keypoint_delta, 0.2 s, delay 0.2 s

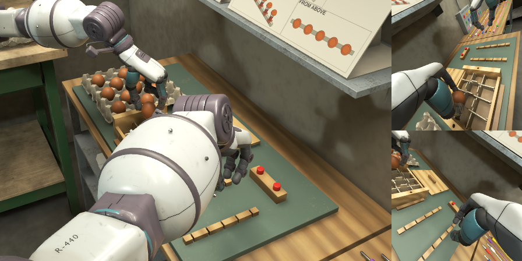R 77 627 702, 0 100 0, 62 0 78, 19, tips 21 38 153, 30 78 155, 6 77 155. L -116 655 1028, 0 100 0, -98 0 19, 21, tips 22 -29 153, 22 -86 155, 9 -56 78. Base. Camera 801, 1 58 81, 100 -2 0

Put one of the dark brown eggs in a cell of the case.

R500500500497500497502500504i500500500 L530515442516500501485500503t501489498i501511498m500500500 B500500500
